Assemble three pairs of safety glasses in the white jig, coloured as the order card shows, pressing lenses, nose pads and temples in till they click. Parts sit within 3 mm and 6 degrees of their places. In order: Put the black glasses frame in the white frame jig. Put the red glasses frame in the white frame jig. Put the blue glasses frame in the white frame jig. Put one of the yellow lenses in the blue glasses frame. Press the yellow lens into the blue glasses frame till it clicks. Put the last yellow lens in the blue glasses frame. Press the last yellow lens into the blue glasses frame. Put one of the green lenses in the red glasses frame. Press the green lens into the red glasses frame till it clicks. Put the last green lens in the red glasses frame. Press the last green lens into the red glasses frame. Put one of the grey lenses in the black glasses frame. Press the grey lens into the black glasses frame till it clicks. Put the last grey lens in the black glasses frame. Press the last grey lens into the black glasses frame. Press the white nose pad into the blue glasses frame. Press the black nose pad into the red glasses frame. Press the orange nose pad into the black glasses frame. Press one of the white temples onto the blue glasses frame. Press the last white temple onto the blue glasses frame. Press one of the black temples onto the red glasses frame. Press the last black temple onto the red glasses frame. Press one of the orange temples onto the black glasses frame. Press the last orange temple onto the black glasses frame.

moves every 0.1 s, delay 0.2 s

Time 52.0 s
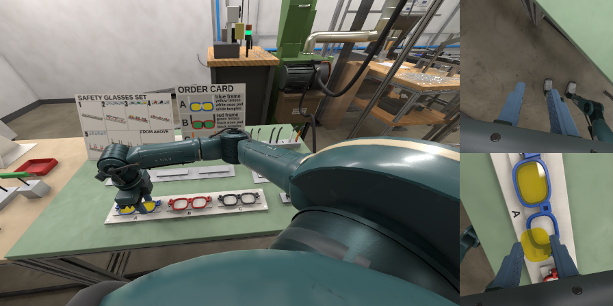C542 R432623319500600500492500600037e506569333 L370602261500600500582500557032e377539187 E460542

R491513510
R493511508
R497507503
R500503500
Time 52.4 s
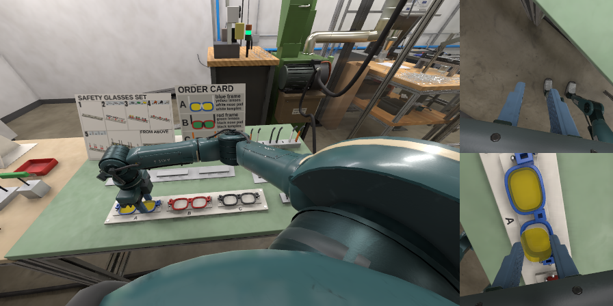C542 R431627321500600500493500600037e505569332 L370602261500600500582500557032e377539187 E460542

R500502500500500500514
R500501500500500500506
hold
hold
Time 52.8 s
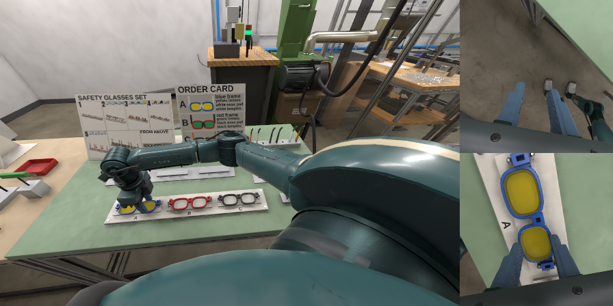C542 R430628322500600500492500600038e504570331 L370602261500600500582500557032e377539187 E460542

hold
R500497500
R500495500500500500484
hold
hold
